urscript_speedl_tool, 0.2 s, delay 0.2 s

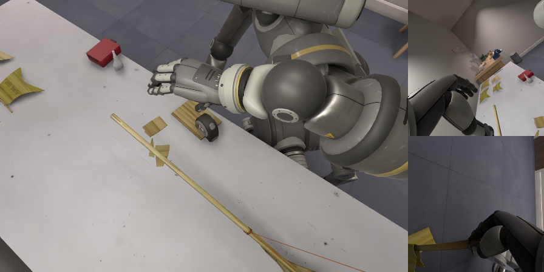R 43 1206 682, 40 84 -36, -1 40 92, 0, tips 13 34 104, 18 42 105, 3 42 105, -10 38 102, -23 40 92. L -35 373 292, -41 89 20, 80 45 -39, 66, tips 12 0 104, 18 -79 105, 4 -78 106, -11 -79 102, -23 -80 90. Camera 1466, 1 87 49, 100 -1 0

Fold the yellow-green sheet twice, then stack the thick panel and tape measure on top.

speedl(in_tool([-0.024, -0.059, -0.022, -0.11, 0.00, 0.14]), a=5) # right
rq_move(255) # right
set_thumb([0.000, 0.000, 0.000]) # right
set_index([0.000, 0.000, 0.000]) # right
set_middle([0.000, 0.000, 0.000]) # right
set_ring([0.000, 0.000, 0.000]) # right
set_little([0.000, 0.000, 0.000]) # right
speedl(in_tool([0.000, 0.000, 0.000, 0.00, 0.00, 0.00]), a=5) # left
rq_move(46) # left
set_thumb([0.000, 0.000, 0.000]) # left
set_index([0.000, 0.000, 0.000]) # left
set_middle([0.000, 0.000, 0.000]) # left
set_ring([0.000, 0.000, 0.000]) # left
set_little([0.000, 0.000, 0.000]) # left
